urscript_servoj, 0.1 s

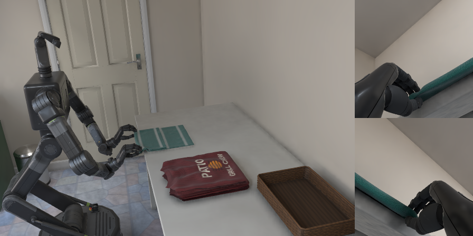R joints 29 28 -92 78 -96 -97 130, 439 -130 812, 100 0 -3, 3 0 100, 10, tips 15 31 125, 21 56 126, 4 56 126, -12 56 122, -28 56 110. L joints 21 27 -80 79 -104 -91 130, 433 122 813, 100 1 -4, -4 0 -100, 8, tips 15 -33 125, 21 -56 126, 4 -56 126, -12 -59 121, -28 -58 109. Torso joints 295. Base. Camera 374 -1808 1667, 16 91 -38, 98 -20 -7
servoj([0.5009, 0.4959, -1.5972, 1.3596, -1.6796, -1.6940, 2.2633]) # right
rq_move(229) # right
set_thumb([0.015, 0.031, 0.125]) # right
set_index([0.021, 0.056, 0.126]) # right
set_middle([0.004, 0.056, 0.126]) # right
set_ring([-0.012, 0.056, 0.122]) # right
set_little([-0.028, 0.056, 0.110]) # right
servoj([0.3699, 0.4751, -1.4001, 1.3730, -1.8142, -1.5838, 2.2623]) # left
rq_move(234) # left
set_thumb([0.015, -0.033, 0.125]) # left
set_index([0.021, -0.056, 0.126]) # left
set_middle([0.004, -0.056, 0.126]) # left
set_ring([-0.012, -0.059, 0.121]) # left
set_little([-0.028, -0.058, 0.109]) # left
set_torso([0.295])
set_base([0.000, 0.000, 0.0000])

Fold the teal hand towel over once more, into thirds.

servoj([0.5010, 0.4965, -1.5972, 1.3605, -1.6797, -1.6941, 2.2627]) # right
rq_move(255) # right
set_thumb([0.015, 0.039, 0.125]) # right
set_index([0.021, 0.048, 0.125]) # right
set_middle([0.004, 0.050, 0.126]) # right
set_ring([-0.012, 0.051, 0.122]) # right
set_little([-0.028, 0.050, 0.110]) # right
rq_move(255) # left
set_thumb([0.015, -0.039, 0.125]) # left
set_index([0.021, -0.049, 0.125]) # left
set_middle([0.004, -0.051, 0.125]) # left
set_ring([-0.012, -0.055, 0.121]) # left
set_little([-0.028, -0.053, 0.109]) # left
set_base([0.000, 0.000, 0.0001])
